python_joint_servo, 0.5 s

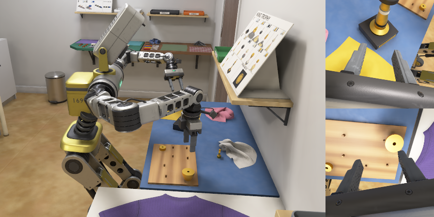R joints 115 63 -108 107 -78 91 28, 416 -298 149, 0 0 -100, 25 -97 0, 64. L joints 79 88 -75 111 -48 63 -59, 400 274 174, 23 -73 -64, -96 -29 0, 47. Torso joints 319. Base. Camera 284 -1310 751, 2 91 -41, 100 -1 2
right.servo_j([2.000, 1.098, -1.887, 1.873, -1.367, 1.583, 0.496])
right.gripper.move(0.064)
left.servo_j([1.371, 1.536, -1.315, 1.935, -0.837, 1.098, -1.036])
left.gripper.move(0.047)
torso.move(0.319)
base.move(0.000, 0.000, 0.000)

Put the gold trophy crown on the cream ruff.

right.servo_j([1.877, 1.197, -1.942, 1.862, -1.488, 1.462, 0.426])
